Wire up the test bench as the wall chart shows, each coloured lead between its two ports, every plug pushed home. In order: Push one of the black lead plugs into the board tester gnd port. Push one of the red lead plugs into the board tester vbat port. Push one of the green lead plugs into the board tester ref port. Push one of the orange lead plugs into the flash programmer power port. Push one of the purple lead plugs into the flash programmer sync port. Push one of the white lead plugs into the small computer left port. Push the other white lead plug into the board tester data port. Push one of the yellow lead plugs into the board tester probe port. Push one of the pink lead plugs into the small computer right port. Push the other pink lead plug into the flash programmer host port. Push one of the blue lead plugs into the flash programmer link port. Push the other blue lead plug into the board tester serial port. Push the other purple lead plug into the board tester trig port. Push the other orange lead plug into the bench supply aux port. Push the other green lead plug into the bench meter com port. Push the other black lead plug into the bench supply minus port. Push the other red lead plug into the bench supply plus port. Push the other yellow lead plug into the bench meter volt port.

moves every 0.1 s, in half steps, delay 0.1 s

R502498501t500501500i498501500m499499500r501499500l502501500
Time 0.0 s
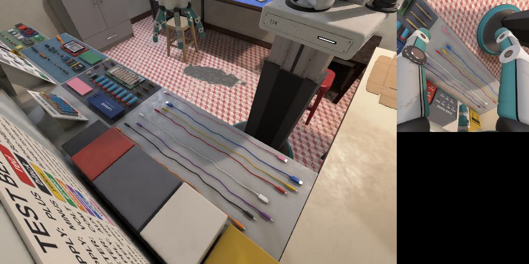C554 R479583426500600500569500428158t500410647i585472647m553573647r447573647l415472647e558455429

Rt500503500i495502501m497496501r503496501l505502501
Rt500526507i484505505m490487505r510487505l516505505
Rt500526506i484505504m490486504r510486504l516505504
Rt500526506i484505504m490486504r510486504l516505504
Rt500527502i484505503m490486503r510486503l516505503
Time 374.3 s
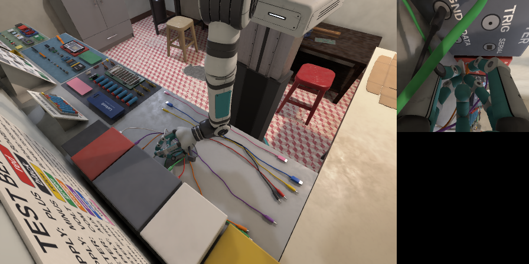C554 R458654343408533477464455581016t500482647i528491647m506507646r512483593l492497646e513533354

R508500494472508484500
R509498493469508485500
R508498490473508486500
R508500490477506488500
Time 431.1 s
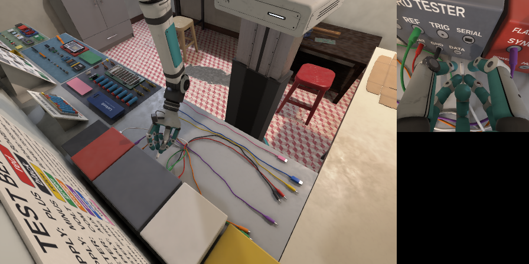C554 R459650344469568434471559575023t500471647i527491646m506507647r512483593l492497647e477506385

R500482519500514500500
R502478526500518500500
R501472534500524500500
R500468538503530499500
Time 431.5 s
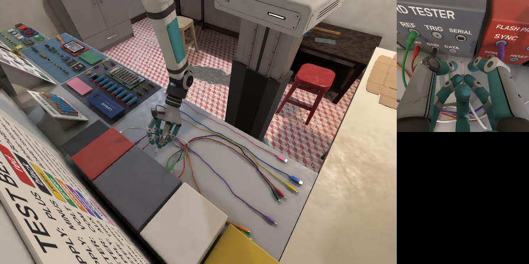C554 R459646348462569438479559578023t500471647i527491646m506507647r512483593l492497647e478502384

R496472541503534499500
R493476540500534500500
R491484539500536500500
R487490538502538501500
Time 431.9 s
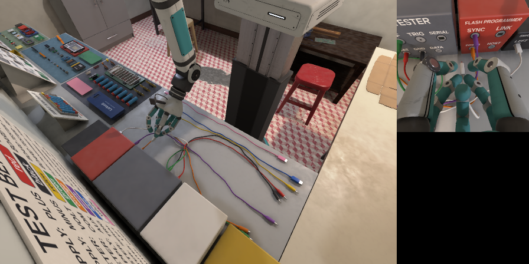C554 R457641357449569449499559581023t500471647i527491646m506507647r512483593l492497647e481497383

R486494535502538501500
R486496535499536502500
R486498535499538502500
R485498537500538500500l503502498
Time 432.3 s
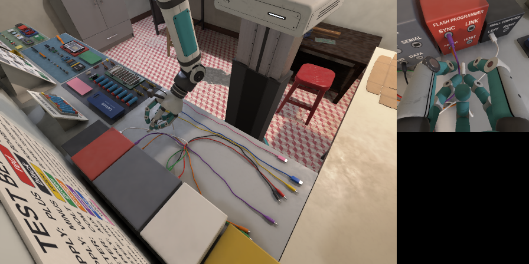C554 R453640365437569465521559578023t500471647i527491646m506507647r512483593l492497647e484495380

R486498535500538500500
R485498537502538501500l502501498
R486500535502538501500
R488504534499536502500l502501499
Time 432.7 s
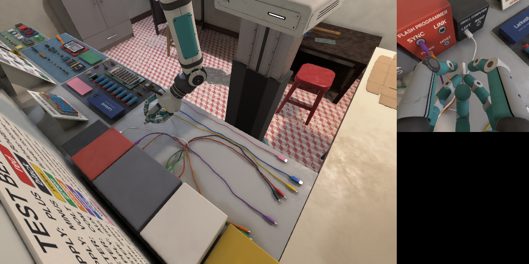C554 R450640373430569484542558569023t500471647i527491646m506507647r512483593l492497647e486495377

R492510535501536503500
R491514537501538503500
R494514536501538503500
R494514536501538503500
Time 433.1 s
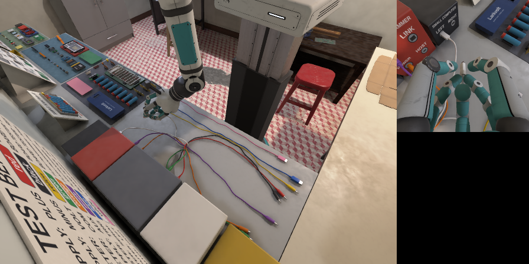C554 R447643381427568504559559555023t500471647i527491646m505507647r512483593l492497647e488498374

R496516537501538503500
R496518537501536504500
R494516536501536504500
R494516536501538503500
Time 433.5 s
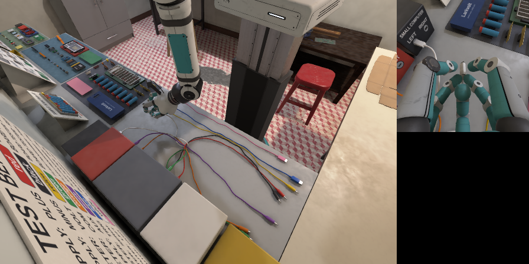C554 R446646389429566524570561538023t500471647i527491646m506507647r512483593l492497647e489502372

R494514536501536503500
R495514534502534501500
R496512530502530501500
R495512526502526501500
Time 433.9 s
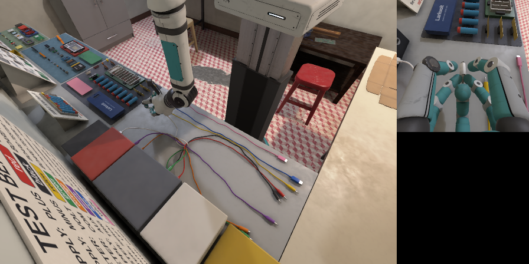C554 R445650396437565542577561519023t500471647i527491646m506507647r512483593l492497647e487506372

R497508520501518503500
R498502512501512503500
R500500506
hold
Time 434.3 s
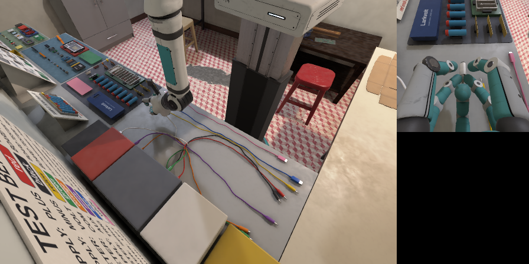C554 R444651400442564550578562510023t500471647i527491646m506507647r512483593l492497647e486509373

hold
hold
R504500506500504500500
R509500510500508500500
R518502517500514500500
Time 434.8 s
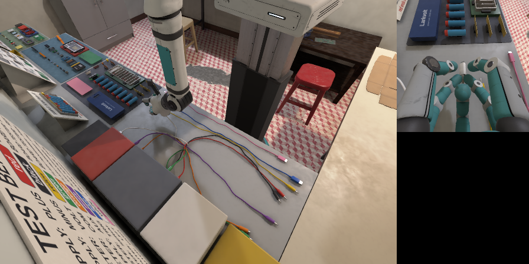C554 R445651400443564551578562509023t500471647i527491646m506507647r512483593l492497647e486510373

R524502521500520500500
R533502528500526500500l503502498
R538504532500530500500
R541504533500534500500
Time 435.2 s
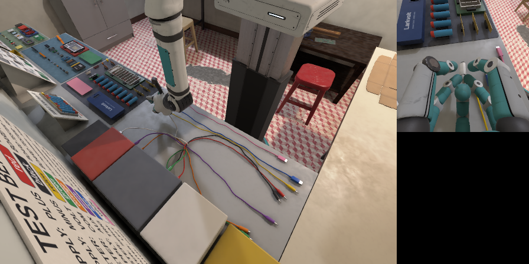C554 R450652404450564559578562498023t500471647i527491646m506507647r512483593l492497647e486510372

R542504532502534501500l502501499
R543504530503532499500
R544504526501532498500
R546504520500530500500
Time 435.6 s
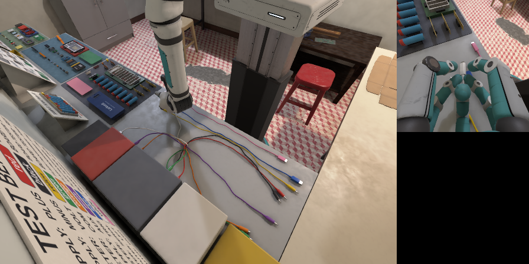C554 R459653411466563570575563480023t500471647i527491646m506507647r512483593l492497647e486512372

R547504516502526501500
R548504515502526501500
R548502515500526500500
R549502513501524498500
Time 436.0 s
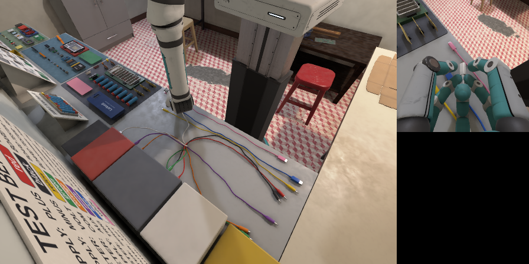C554 R470654415481562576569563466023t500471647i527491646m506507647r512483593l492497647e486513372

R547502512501524498500
R538502511500522500500
R530502510500518500500
R523502508501512498500
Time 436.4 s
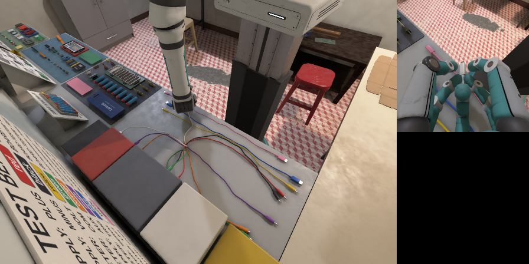C554 R480655417494562578562563454023t500471647i527491646m506507647r512483593l492497647e487514371

R515500505501508498500
R508500503
hold
hold
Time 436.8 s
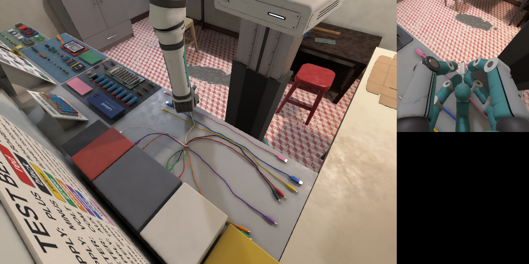C554 R483655418499562579560563451023t500471647i527491646m506507647r512483593l492497647e487515371

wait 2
R497498503500496500500
R493498502500492500500
R487498500499486502500
R484500499499478502500
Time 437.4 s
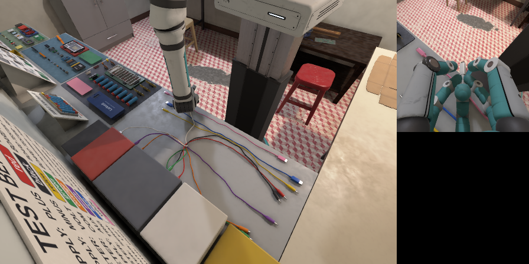C554 R483655418497562579561563453023t500471647i527491646m506507647r512483593l492497647e487515371

R478500497500472500500
R473498497500466500500
R469498498500464500500
R470498496500462500500
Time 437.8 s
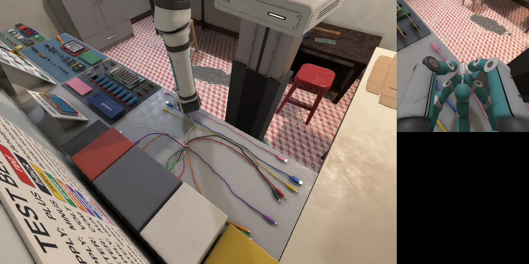C554 R477655417482562577569563465023t500471647i527491646m506507647r512483593l492497647e489515369

R470498496499462502500
R472498496499462502500
R472500496499462502500
R475498493500462500500
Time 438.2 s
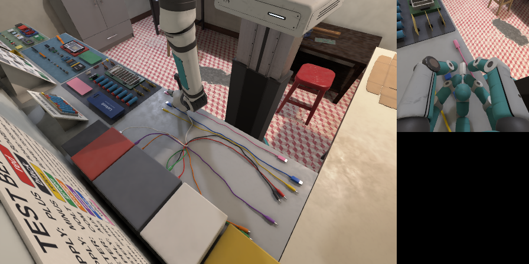C554 R470655415461562568576564486023t500471647i527491646m506507647r512483593l492497647e490515368

R478498490498464499500
R481498487496464499500
R485498488496462499500
R486496485497462497500
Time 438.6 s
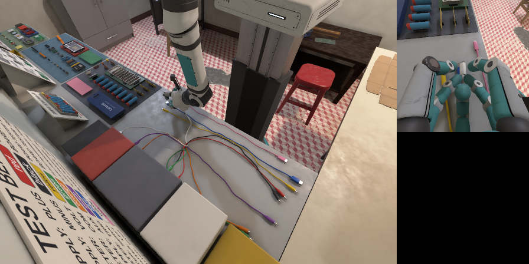C554 R465655412445563555577563506023t500471647i527491646m506507647r512483593l492497647e490515368

R487496483497464497500
R487496483499464497500
R486496485499462497500
R486496485497462497500
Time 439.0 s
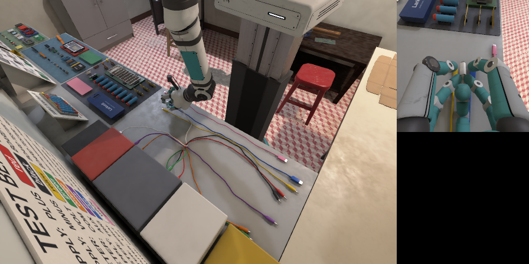C554 R461655408434565537574561526023t500471647i527491646m506507647r512483593l492497647e489514369

R484496484497462497500
R487498483497464497500
R489496482499464497500
R492494480499462497500
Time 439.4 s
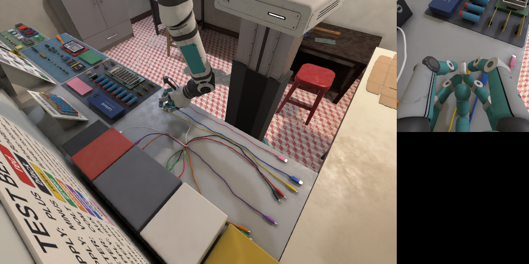C554 R458654403428567517566560545023t500471647i527491646m506507647r512483593l492497647e483514375

R495494477499462497500
R498494476498462499500
R498494474500462500500
R500494477500462500500
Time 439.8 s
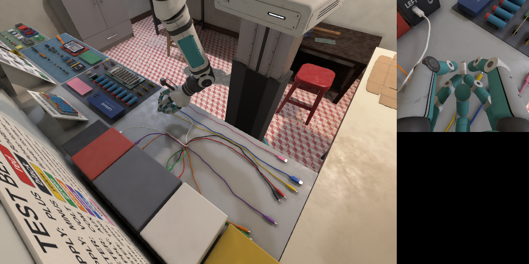C554 R457653397427568496552559562023t500471647i527491646m506507647r512483593l492497647e478514381

R500492477498464499500
R500492477498464499500
R498494474500462500500
R498494474501462498500
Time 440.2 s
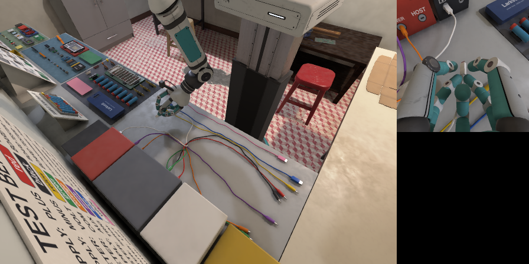C554 R457652391431568477534559574023t500471647i527491646m506507647r512483593l492497647e473513389

R498494474499462497500
R498494474498462499500
R499494472500462500500
R500494470497462501500
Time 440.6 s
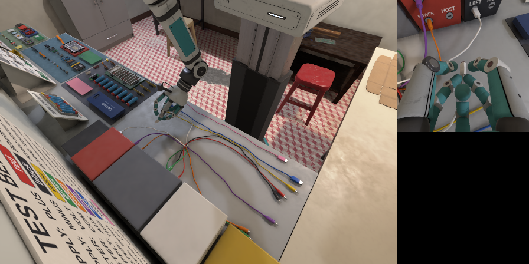C554 R457651384440569459512558580023t500471647i527491646m506507647r512483593l492497647e469510399

R502494469497462501500
R503494467497464501500
R501494466497464501500
R502496469496464501500
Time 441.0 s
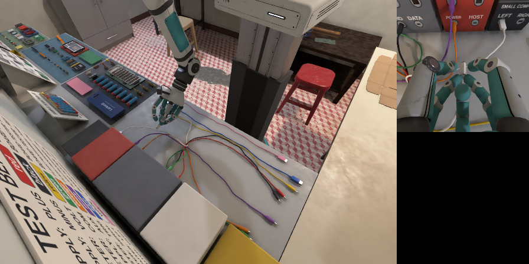C554 R458650376453568444489559580023t500471647i527491646m506507647r512483593l492497647e467508404

R501496473496468501500
R503496478497474501500
R501496484497482501500
R501496490497488501500
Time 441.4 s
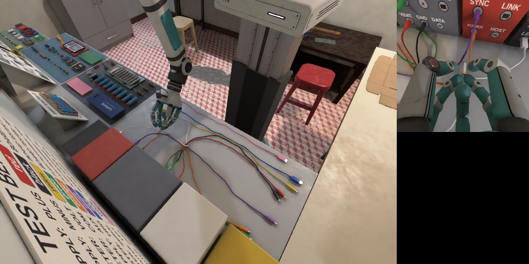C554 R458650370467566433471560574023t500471647i527491646m506507647r512483593l492497647e466507408

hold
hold
hold
R505498504501498498500
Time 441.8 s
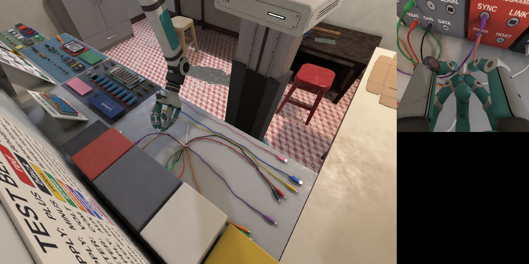C554 R458649368470565431466561572023t500471647i527491646m506507647r512483593l492497647e466507408

R510500508
R515500512501494498500
R521498512500490500500
R527498507500486500500
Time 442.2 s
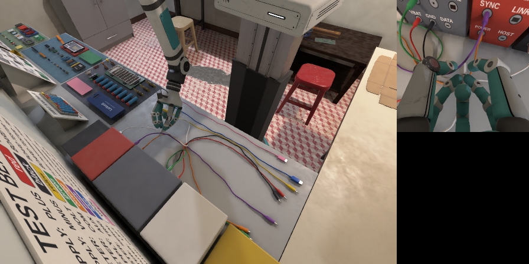C554 R460650369472566430466561572023t500471647i527491646m506507647r512483593l492497647e465507410

R532500500501482498500
R534500487498478499500
R534500474497480501500
R529504466496486501500
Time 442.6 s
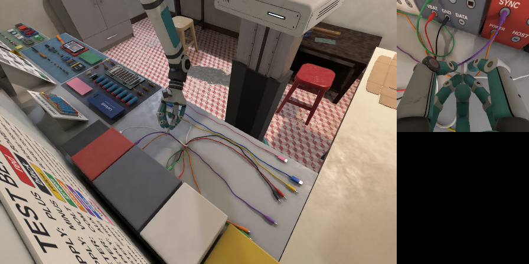C554 R466650369481566427457561566023t500471647i527491646m506507647r512483593l492497647e465507411

R518504460494496500500
R509504455493506502500
R504504453490516503500
R498506451490522503500
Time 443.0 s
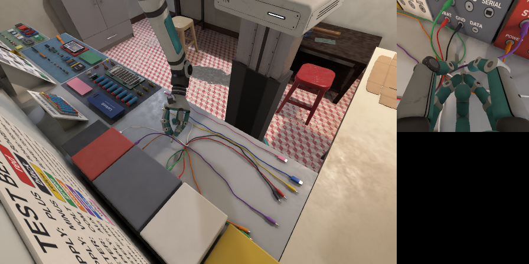C554 R471651360484563424454563562023t500471647i527491646m506507647r512483593l492497647e467510403

R494508451490526503500
R490508454490526503500
R487508457492528506500
R486510461492530506500
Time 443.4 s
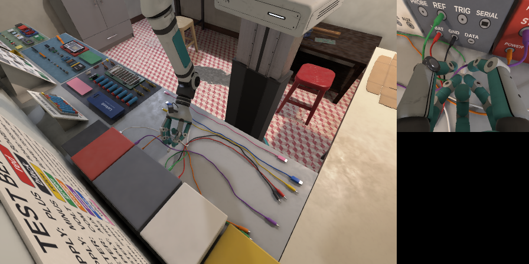C554 R469652349470558424464567565023t500471647i527491646m506507647r512483593l492497647e473516389

R485512463492530506500
R486510468494526504500
R488508473496522505500
R491504482497518503500
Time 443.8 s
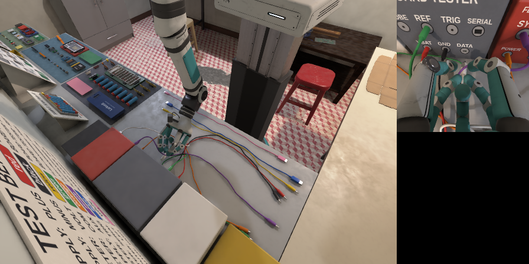C554 R465655341453552429476569568023t500471647i526491646m506507647r512483593l492497647e483522375

R495502490497512501500
hold
R500500500
hold
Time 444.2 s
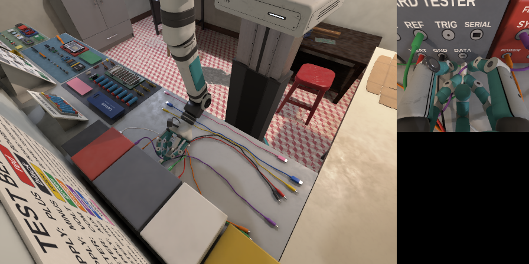C554 R464656338446550433481570568023t500471647i526491646m506507647r512483593l492497647e488523370

R499498502
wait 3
R499498504
hold
hold
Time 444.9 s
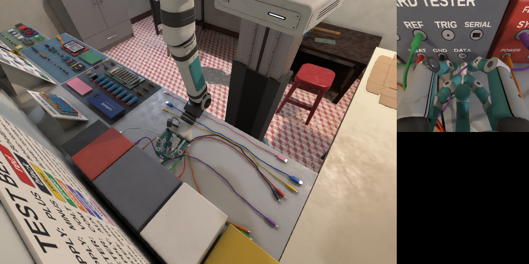C554 R464656338446551433481570569023t500471647i526491646m506507647r512483593l492497647e488523370

hold
R499498502495500496500
R498500499490500492500
R496500499484500486500
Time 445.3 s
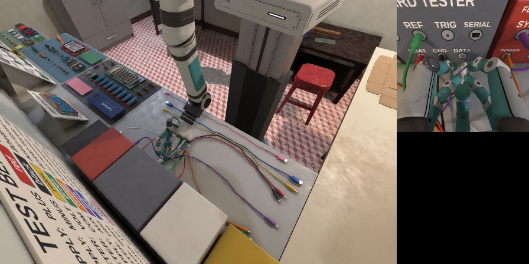C554 R464656338446550432481571568023t500471647i526491646m506507647r512483593l492497647e487523371

R496500501479500482500
R494500500476500479500
R494502498474498476500
R494502498474498478500
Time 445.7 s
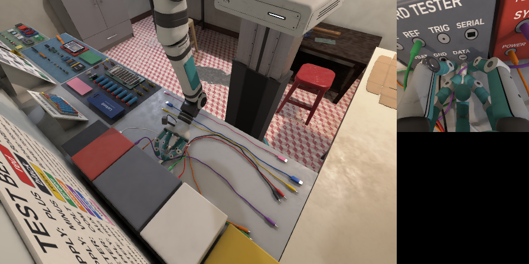C554 R463656337452547426491582557023t500471647i526491646m506507647r512483593l492497647e483526375

R494502498476498479500
R496500499482498483500
R498500499487498489500m497497498
Rm495496496
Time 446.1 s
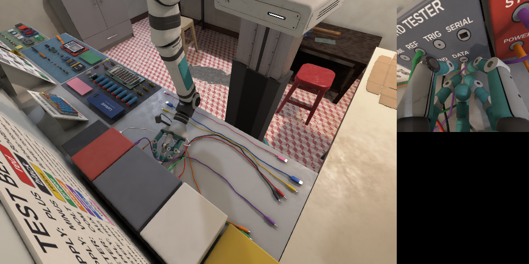C554 R462657336460541418504590543023t500471647i526491646m506507647r512483593l492497647e478530382

Rm494494495
Rm493494495
Rm493494495
R499498502
